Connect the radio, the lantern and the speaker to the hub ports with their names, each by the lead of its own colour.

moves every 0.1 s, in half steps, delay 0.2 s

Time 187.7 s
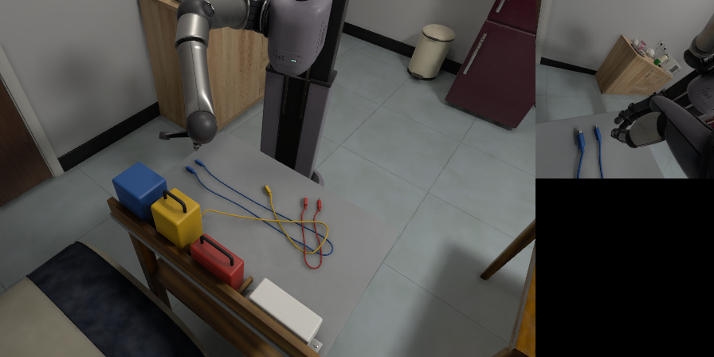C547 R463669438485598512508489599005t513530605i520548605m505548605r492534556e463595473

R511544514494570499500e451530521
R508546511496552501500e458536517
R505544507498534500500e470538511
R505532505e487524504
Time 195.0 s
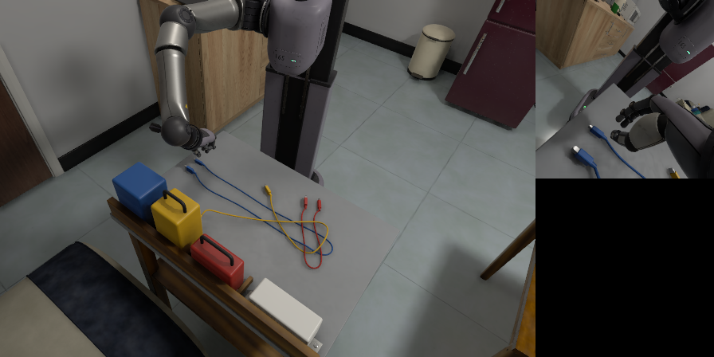C547 R465680442493599514560493580015t512526604i520554605m505554605r492534555e450604479

hold
hold
Rt500503500i500497500m500496500
Rt500504500i500496500m500495500
Ri500496500m500495500
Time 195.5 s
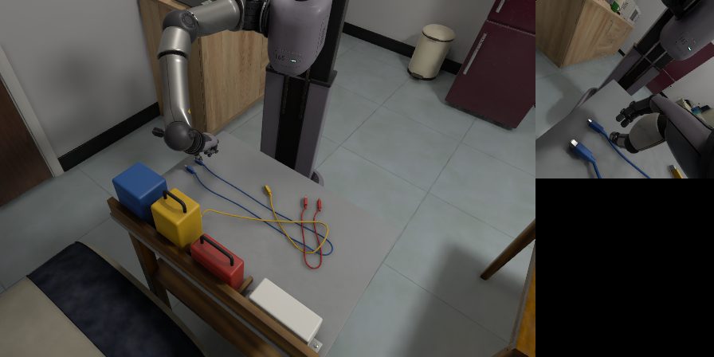C547 R466682441493599514560493580017t512524604i520554605m505554605r492534555e452605478

Rt500504500i500496500
Rt501503499i500498499m500498499
Rt502515495i499493497m499492496r500500498
Rt500503499i500499499m500498499r500500501
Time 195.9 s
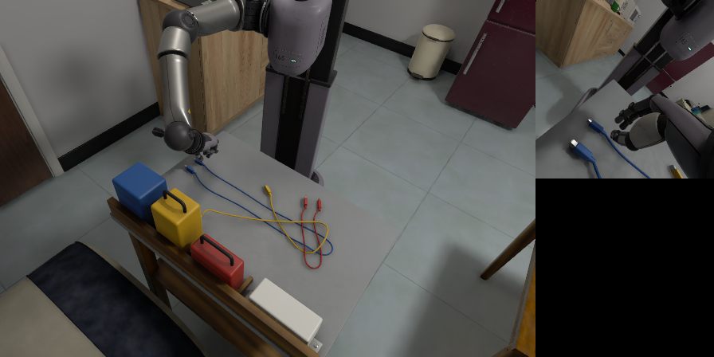C547 R466682441493599514560493580008t512528604i520550605m505549605r492534555e452605478

Rt501510496i499495499m500495498r500500499
Rt502517492i498491497m500492496r500500498
R502500502t503519490i498489496m499491495
Rt499492504i501503502m500505503r500500502
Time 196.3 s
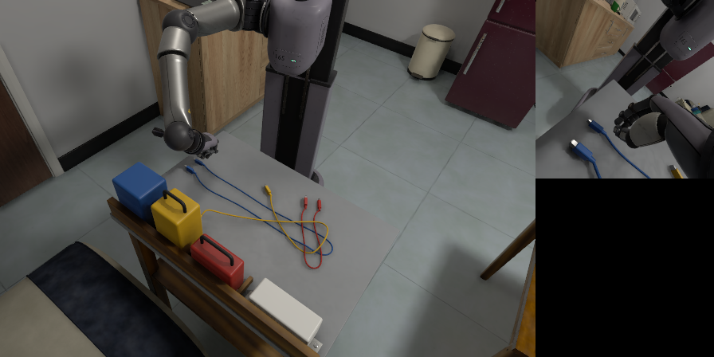C547 R466682441493599514560493580000t513536602i519546604m505545603r492534555e452605478

Rt499490504i501503501
Ri501503501m501506503
hold
Rm500501500
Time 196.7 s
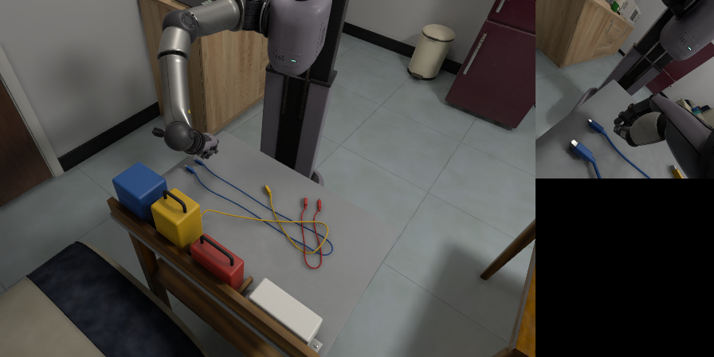C547 R466682441493599514560493580000t513535603i519547605m505546605r492534555e452605478

hold
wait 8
Rt499486500
hold
hold
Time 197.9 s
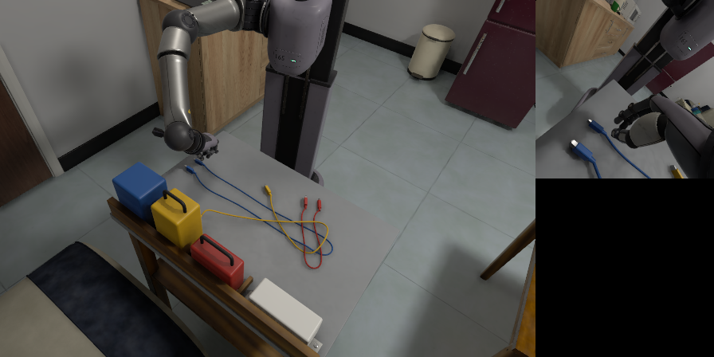C547 R466682441493599514560493580006t512530604i520549606m505548605r492534556e452605478

hold
hold
hold
hold
hold
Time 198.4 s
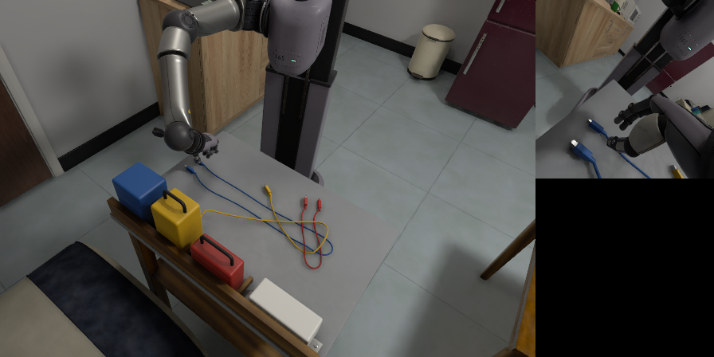C547 R466682441493599514560493580019t511517604i520549606m505548605r492534556e452605478

hold
R497506509500496500500
R493514516500492500500
R489522520500490500500
R491528518498490500500
R494532513
R497532507
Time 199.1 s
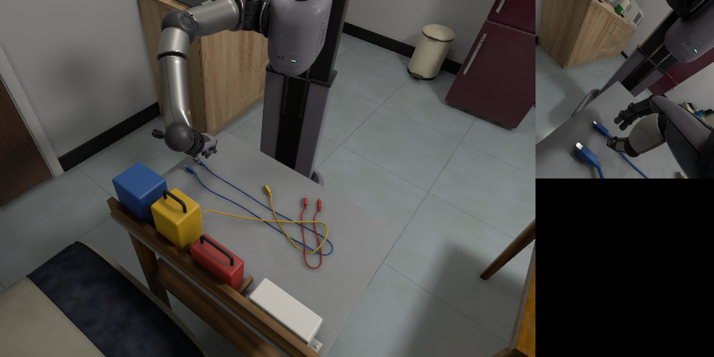C547 R465685443493599514557493582019t511517604i520549606m505548605r492534556e451606478

R498524500500498502500
R499516494
hold
R500502498500500500500
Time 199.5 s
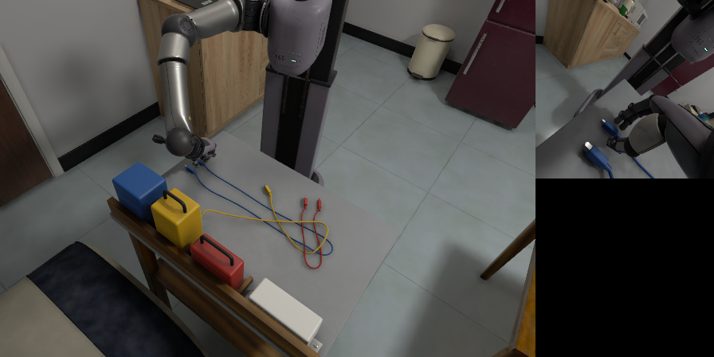C547 R464690444492599513555493583019t511517604i520549606m505548605r492534556e451608478

hold
hold
hold
hold
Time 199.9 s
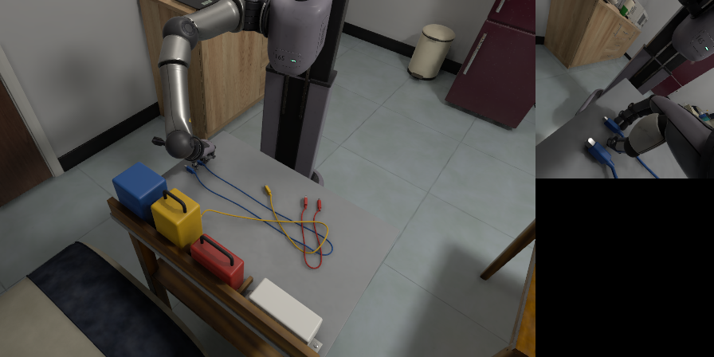C547 R464691443492599513555493584019t511517604i520549606m505548605r492534556e451610477

Rt502519499
Rt502521498
Rt502520497
Rt502513497i500499500
Rt503519493
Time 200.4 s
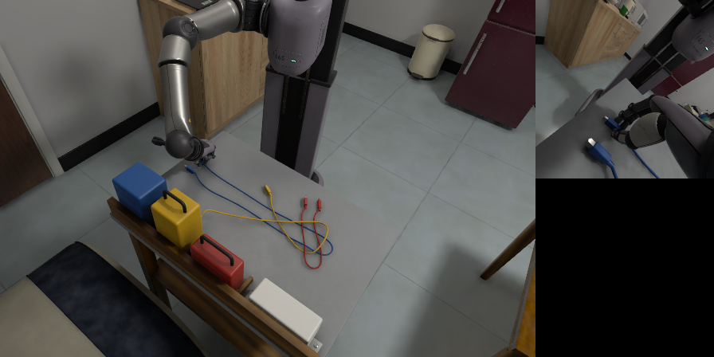C547 R464691443492599513555493583005t513532604i520550606m505549606r492534556e451610477

Rt504523490
Rt503522490i499495498m500496498
Rt502518492i498492498m500494498
R502500502t502515493i498489497m499492497
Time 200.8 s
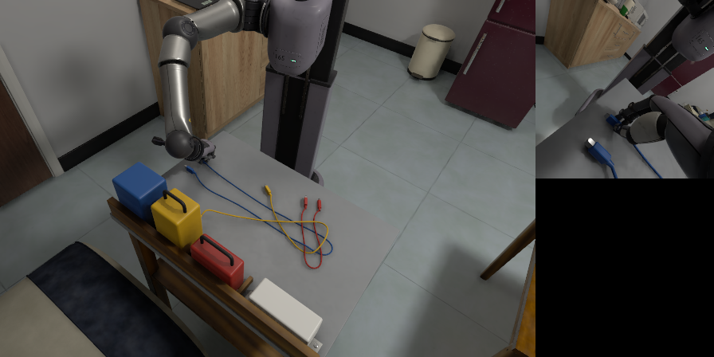C547 R464691443492599513555493583002t514539603i521555607m506553607r492534556e451610477

Rt502514494i498489497
hold
hold
R502490502
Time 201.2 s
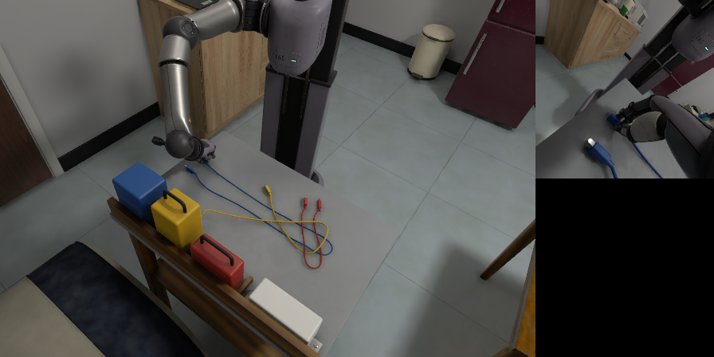C547 R464691443492599513555493583002t514540603i521556607m505554607r492534556e451610477

R502480502
R502462500
R502448500
R502440500
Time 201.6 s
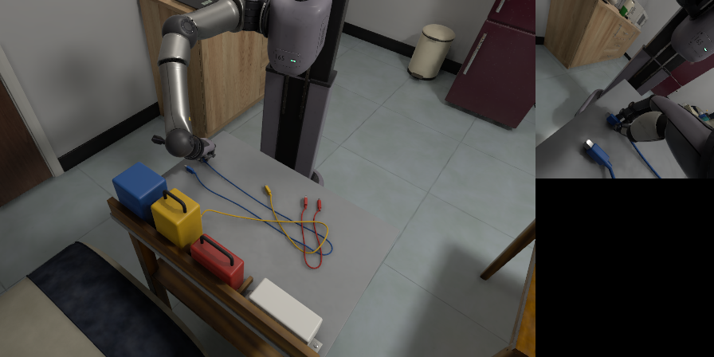C547 R464689444492599513555493583002t514540603i521555607m505554607r492534556e451609478

R502442502
R502460502
R502478502
hold
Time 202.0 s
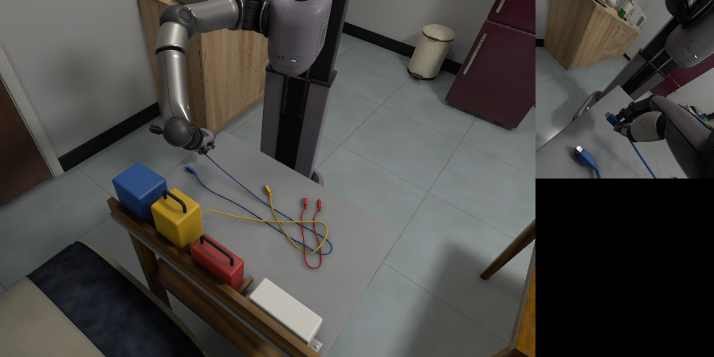C547 R464680443492599513555493583002t514540603i521555607m505554607r492534556e450603479

hold
hold
Rt500503497
Rt500505496
hold
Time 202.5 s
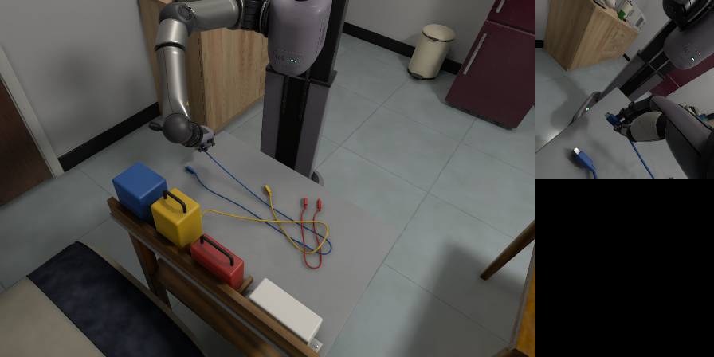C547 R464678443492599513555493583002t514540603i521555607m505554607r492534556e449602480

Rt501509495i499494499m500496499
Rt501509495i499495499
Rt501508495
Rm500496498
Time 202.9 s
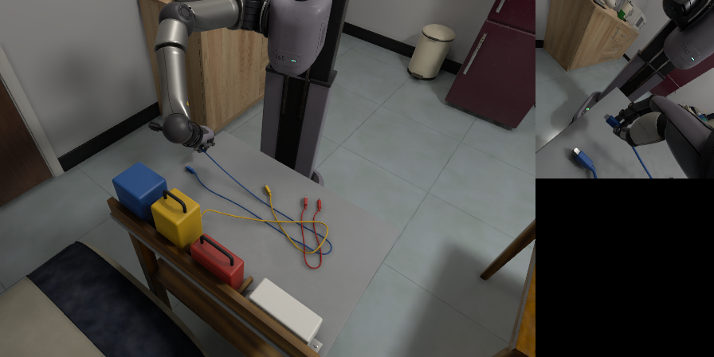C547 R464678443492599513555493583003t513536603i521552606m505551606r492534556e449602480

hold
hold
hold
R502478498490492490500
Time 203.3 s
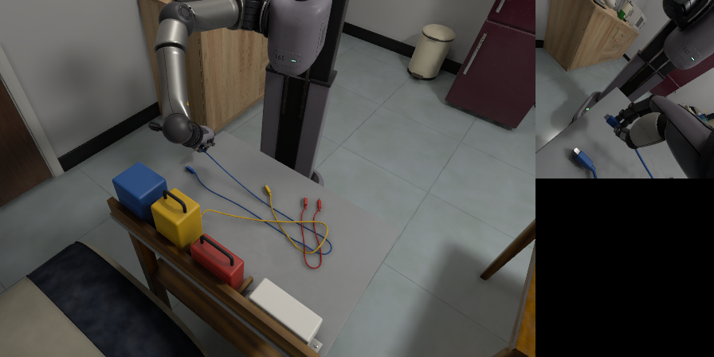C547 R464678443492599513555493583003t513536601i520552607m505551606r492534556e449602480

R499456496480484479500
R499432494466474467500
R497422492459468462500
R498428490452462460500
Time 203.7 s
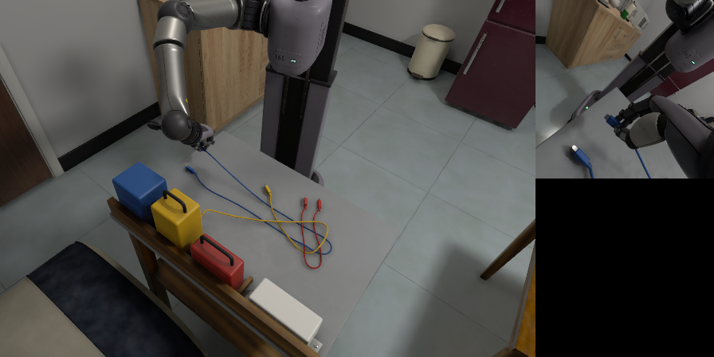C547 R464676443497600509551494586003t513536601i520552607m505551606r492534556e448600482

R500442488448460460500
R500464486445458463500
R499480484443458465500
R497492484440458470500
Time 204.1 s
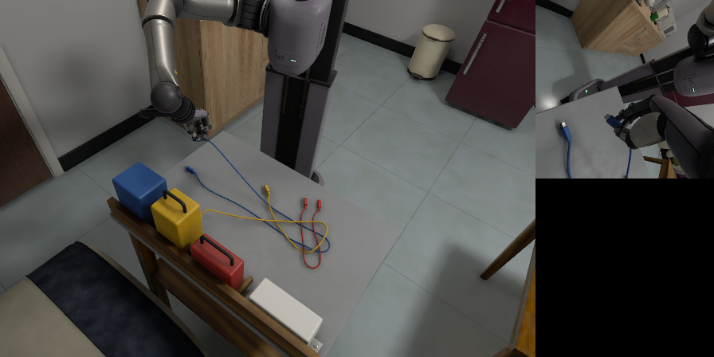C547 R464664440520597484533508594003t513536601i520552607m505551606r492534556e440594492

R497498484439458474500
R495504485437458478500
R493508485436458483500
R491518485435458487500
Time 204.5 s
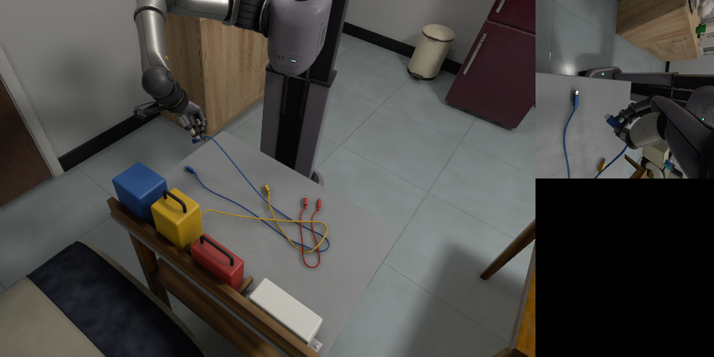C547 R464661437544581461514537592003t513536601i520552607m505551606r492534556e433596502

R489530486434458491500
R488550488435460497500
R486568488435460501500
R481578487440464504500
